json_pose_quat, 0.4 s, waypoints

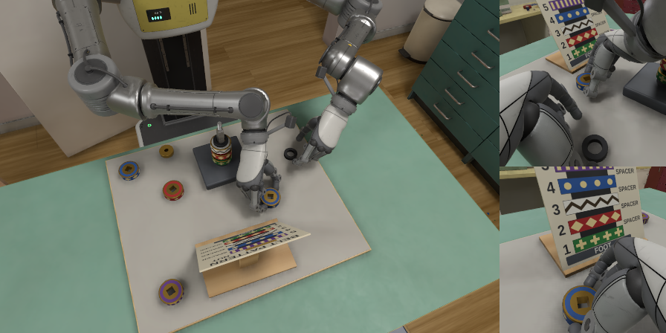R 760 80 840, 38 33 -86, 65 -76 0, 30, tips 14 17 125, 17 80 123, 7 47 80, -11 43 71. L 660 191 866, -25 -44 -86, -87 50 0, 39, tips 13 -13 128, 16 -89 130, 7 -47 80, -11 -43 71. Base. Camera 1077 -111 1561, -49 20 -84, 34 94 3
{"right": {"position": [0.760, 0.080, 0.840], "rotation": [0.091, -0.906, -0.332, -0.245], "gripper": 0.030, "thumb": [0.014, 0.017, 0.125], "index": [0.017, 0.080, 0.123], "middle": [0.007, 0.047, 0.080], "ring": [-0.011, 0.043, 0.071]}, "left": {"position": [0.660, 0.191, 0.866], "rotation": [0.224, 0.485, -0.835, 0.133], "gripper": 0.039, "thumb": [0.013, -0.013, 0.128], "index": [0.016, -0.089, 0.130], "middle": [0.007, -0.047, 0.080], "ring": [-0.011, -0.043, 0.071]}, "base": [0.000, 0.000, 0.000]}

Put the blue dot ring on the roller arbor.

{"right": {"position": [0.760, 0.080, 0.860], "rotation": [0.088, -0.905, -0.336, -0.243], "gripper": 0.014, "thumb": [0.014, 0.026, 0.124], "index": [0.018, 0.071, 0.121], "middle": [0.007, 0.047, 0.074], "ring": [-0.011, 0.043, 0.065]}, "left": {"position": [0.660, 0.191, 0.865], "rotation": [0.222, 0.487, -0.834, 0.131], "thumb": [0.013, -0.013, 0.129]}}
